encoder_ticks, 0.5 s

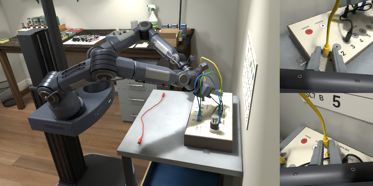R joints 1 63 27 66 115 -8 18, 750 31 966, 71 50 -50, 58 -82 0, 11. L joints 39 61 51 88 129 -9 -23, 673 138 918, 66 -56 -50, -64 -77 1, 22. Torso joints 505. Base. Camera 763 -962 1492, -32 82 -47, 94 32 -9
2060,2768,2358,2804,3359,1953,2247,11,2497,2741,2629,3054,3514,1951,1789,22,505,0,0,2048

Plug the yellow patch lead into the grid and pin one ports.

2077,2748,2425,2794,3372,1892,2207,6,2496,2742,2629,3054,3514,1950,1789,22,505,0,0,2048
